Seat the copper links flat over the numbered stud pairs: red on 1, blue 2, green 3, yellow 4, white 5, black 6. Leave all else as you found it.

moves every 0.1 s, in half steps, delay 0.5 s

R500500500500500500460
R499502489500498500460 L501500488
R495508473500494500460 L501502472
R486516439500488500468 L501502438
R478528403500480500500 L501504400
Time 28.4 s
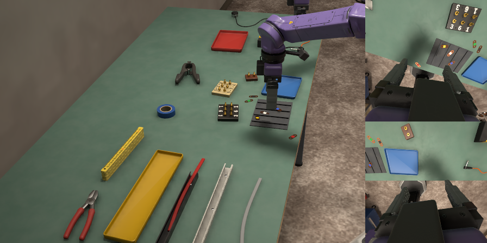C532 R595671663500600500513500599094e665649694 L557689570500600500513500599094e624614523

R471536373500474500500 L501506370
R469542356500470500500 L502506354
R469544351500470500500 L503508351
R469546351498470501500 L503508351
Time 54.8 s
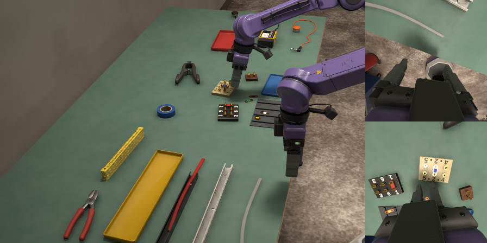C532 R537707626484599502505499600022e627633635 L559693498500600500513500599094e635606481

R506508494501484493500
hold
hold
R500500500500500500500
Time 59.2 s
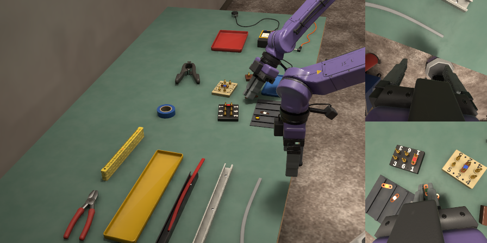C532 R544712615448583481465500594012e637616644 L559693498500600500513500599094e635606481

R462500441500534487500
R477500465500524491500
hold
hold
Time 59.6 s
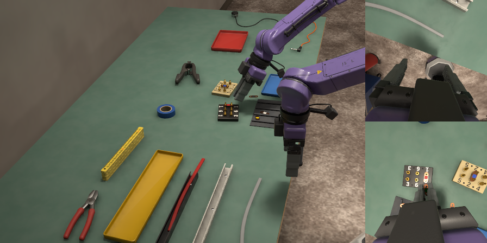C532 R531707600455589496490500599012e629626620 L559693497500600500513500599094e635606481

hold
hold
hold
R500500500
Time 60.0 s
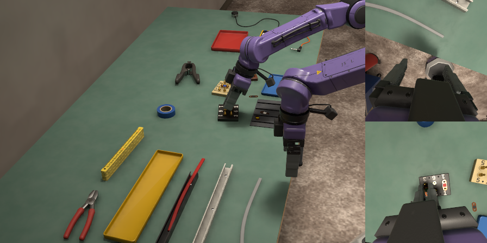C532 R525707591463593503509500600012e625643612 L559693497500600500513500599094e635606481

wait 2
R501504502496500497500
R501506502492498498500
R501510502
R501510502495498498500
R501510502
R500510500
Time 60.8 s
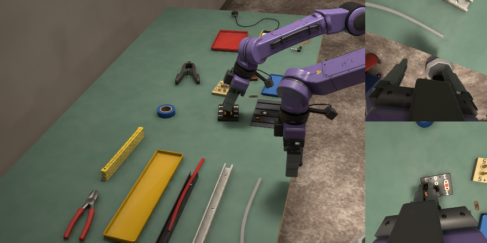C532 R525707590463593504510500600012e625644612 L559693498500600500513500599094e635606481

R500512500
R500512500
R500512500
R500512500
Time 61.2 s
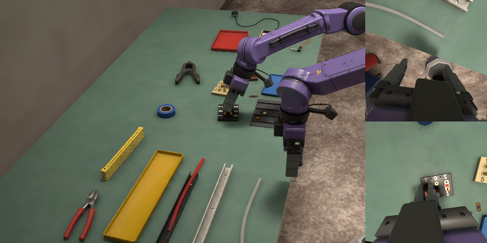C532 R525708591464593500509503600012e625644613 L559693498500600500513500599094e635606481

R500512500
R500510500
R500508500
hold
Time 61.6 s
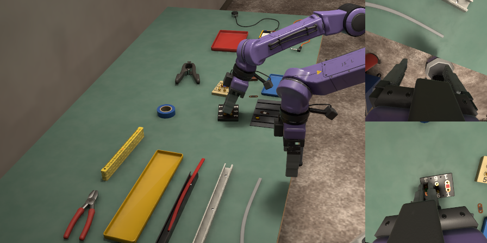C532 R525710591464593500509503600012e624645613 L559693498500600500513500599094e635606481

hold
hold
R500500500500500500505
hold
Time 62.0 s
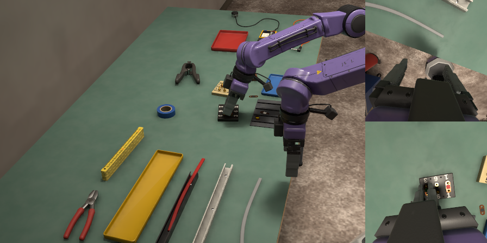C532 R525712591464593500509503600012e624646613 L559693498500600500513500599094e635606481

hold
hold
hold
hold
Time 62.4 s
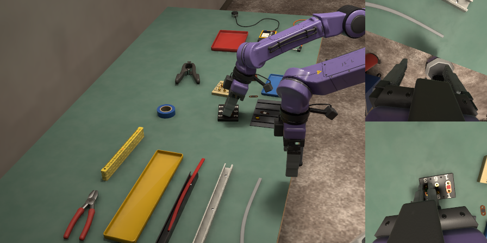C532 R525712591464593500509503600017e624647613 L559693498500600500513500599094e635606481

R504488500
R507476501
R512460501
R513454500500502500500
R515464499501510497500
R516480501499522494509
R524496499499542489500
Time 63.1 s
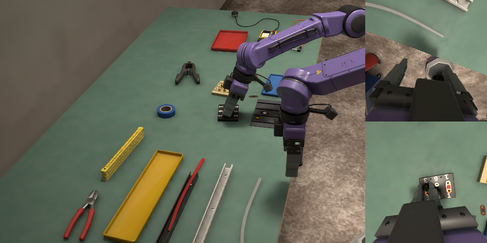C532 R525711591464593500509503600017e624645613 L559693498500600500513500599094e635606481

R532502497498562488500e499516485
R540506495496576484500
R543506495494582485500
R543506495492584484500
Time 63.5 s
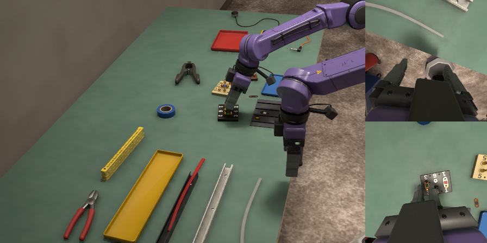C532 R527705590465594502513503599026e626639613 L559693498500600500513500599094e635606481

R545508494490584485500
R545510494488586486500
R545510494487586489500
R543512495485586490500
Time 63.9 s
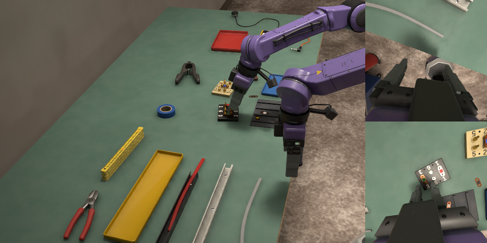C532 R533706590475596511549503587026e626642610 L559693497500600500513500599094e635606481

R543512495486584491500e502476517
R543514495485584492500
R541516496484582495500
R534514496483578498500
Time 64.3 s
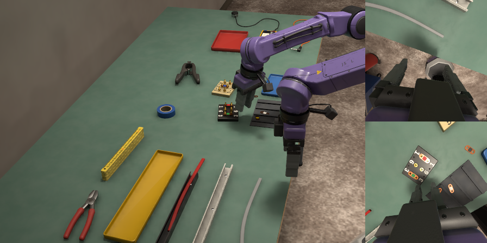C532 R540707589488598514583502555026e626646608 L559693498500600500513500599094e635606481

R526514498486572499500
R517510498488556499500
R511508499491538500500
R504504500496522500500
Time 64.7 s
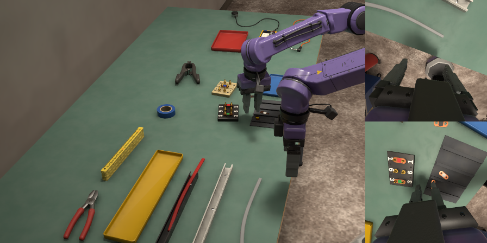C532 R546709588498600508599501511026e626641611 L559693498500600500513500599094e635606481

hold
hold
hold
hold
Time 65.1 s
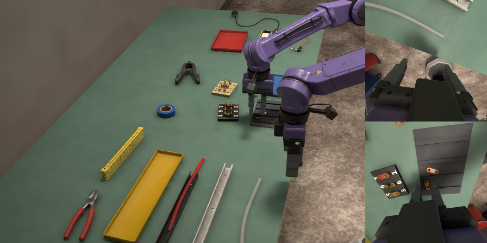C532 R550711588500600501597500477026e627635613 L559693498500600500513500599094e635606481

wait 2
R501510502498498501497
R501522502
R501528502500500500500
R501526502
R500520500
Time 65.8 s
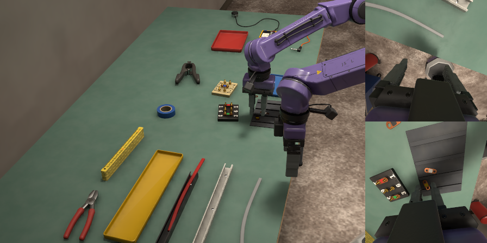C532 R550712588500600501596500472026e627635613 L559693498500600500513500599094e635606481

R500514500500500500500
hold
R500502500500498500497
R500502500500490500500
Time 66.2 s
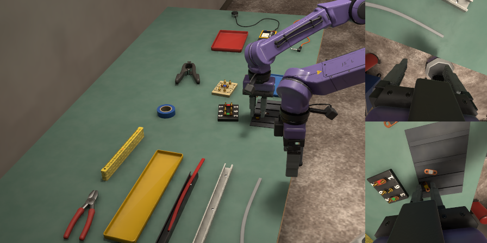C532 R550715588500600500596500473023e627636613 L559693498500600500513500599094e635606481

R500502500500482500492
R500502500500482500500
hold
R503502501500494500500
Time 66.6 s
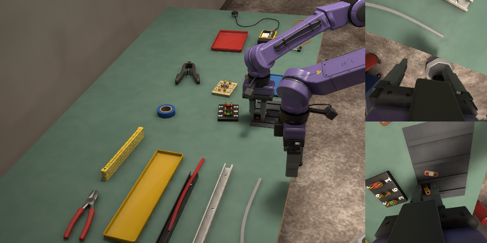C532 R550717588500600500596500472023e627637613 L559693498500600500513500599094e635606481

hold
hold
R501502502500498500497
hold
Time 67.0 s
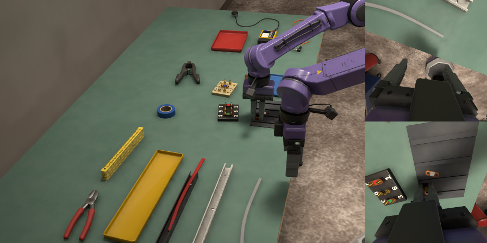C532 R550717588500600500598500480014e626637613 L559693497500600500513500599094e635606481

hold
hold
hold
R500498500
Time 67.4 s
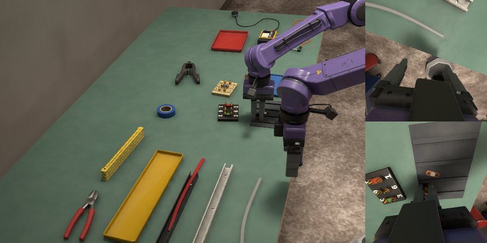C532 R550717588500600500598500482014e627637613 L559693497500600500513500599094e635606481

R500494500
R500486500
R500478500
R500480500
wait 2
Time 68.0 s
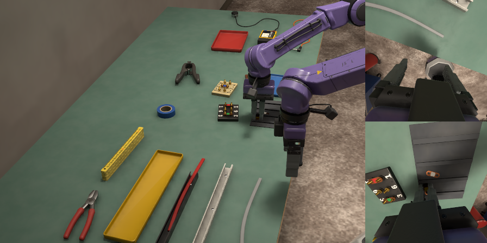C532 R550717588500600500598500483012e626637613 L559693497500600500513500599094e635606481

hold
hold
R497490511502492499500
R493482524504482498500
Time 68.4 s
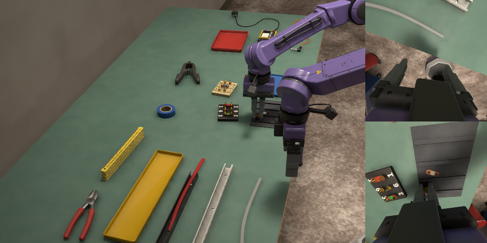C532 R550714588500600500598500483012e627636613 L559693498500600500513500599094e635606481

R480472556506462499500
R472468583509446500500
R461470606512434501500
R458476617513428502500 L501500502
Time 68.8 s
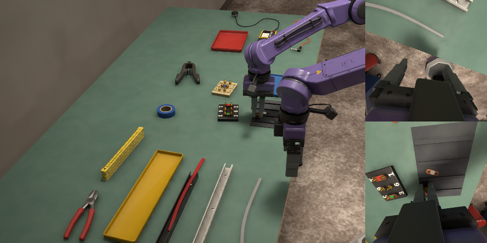C532 R550713588500600500599500483012e627636613 L559693498500600500513500599094e635606481

R457484620514426504500
R457490620512426505500
R457494620513426507500
R456498623511426508500
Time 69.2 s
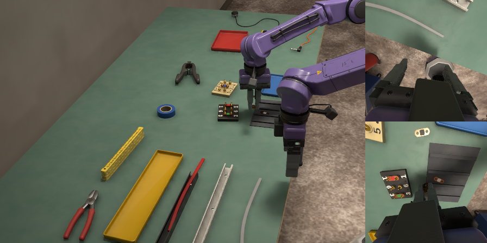C532 R546709599499600504600500509012e626637618 L559693497500600500513500599094e635606481

R456502623509426509500
R457504620510426510500
R462508604507430510500
R469508582507438510500
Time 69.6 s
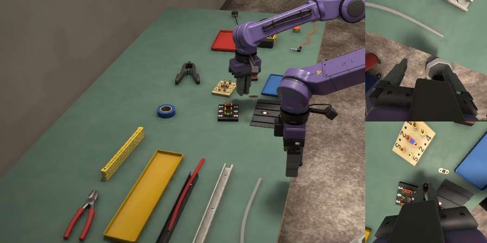C532 R539707618494599510588501548012e624640625 L559693498500600500513500599094e635606481

R479508554505452509500
R487506532504466507500
R494504514502480504500
hold
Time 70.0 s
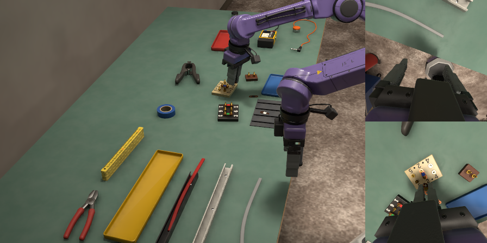C532 R532707637485598510561501579012e623643634 L559693498500600500513500599094e635606481

hold
hold
hold
hold
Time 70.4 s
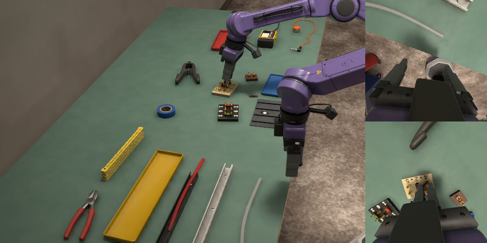C532 R529708644479597508542502591012e624644638 L559693498500600500513500599094e635606481

hold
R501504497498502501500
R501508497496502500500
R502510499
R502510499
R500510500
R500512500
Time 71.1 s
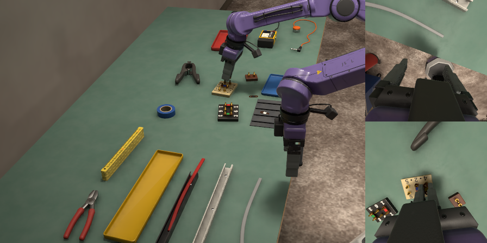C532 R529709645479597508540502591012e624645639 L559693498500600500513500599094e635606481

R500512500
R500512500
R502516499
R500516500
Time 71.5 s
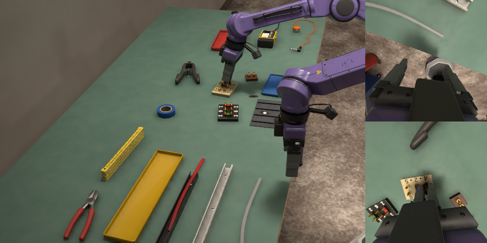C532 R529710644479598506541503591012e624645639 L559693498500600500513500599094e635606481

hold
hold
hold
hold
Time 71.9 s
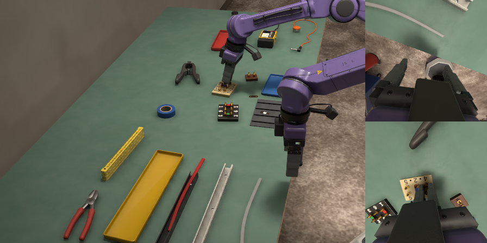C532 R529712644479598506541503591012e624646639 L559693498500600500513500599094e635606481

hold
hold
R500500500500500500505
hold
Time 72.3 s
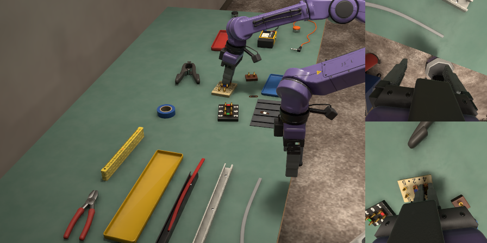C532 R529713644479598506541503591012e623647639 L559693498500600500513500599094e635606481

hold
hold
hold
hold
R502488499
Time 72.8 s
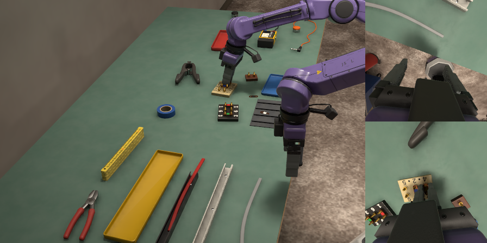C532 R529713644479598506541503591017e623647639 L559693498500600500513500599094e635606481

R504476498
R506460499
R510454497500498500500
R512464489499490498500
R516478478498478496522
R527492456499458494500e513466516
R537498437500440491500
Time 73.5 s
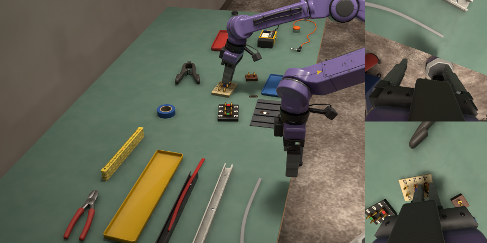C532 R529710644479598506541503591017e624644639 L559693498500600500513500599094e635606481

R546500419500426491500
R549500413502420490500
R551500412502418490500
R549502413503416489500
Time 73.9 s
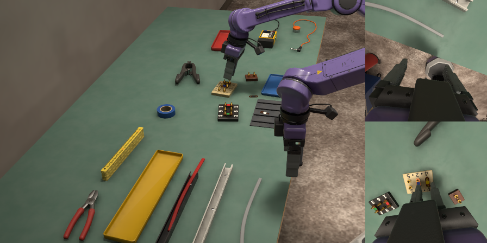C532 R532706641480598504532503595039e626638641 L559693498500600500513500599094e635606481

R549502413503416489500
R550504415505416488500
R550506415506418490500
R550508415507418492500e495500487
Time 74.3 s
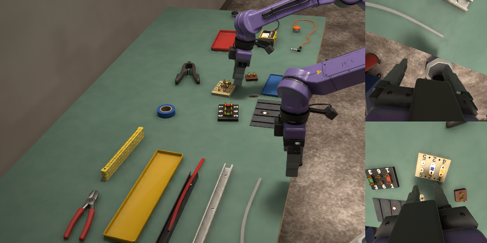C532 R539706628485599497490501599039e628632642 L559693498500600500513500599094e635606481

R549514413507418492500
R546516417508418494500
R539520429509424495500
R532520445509430495500
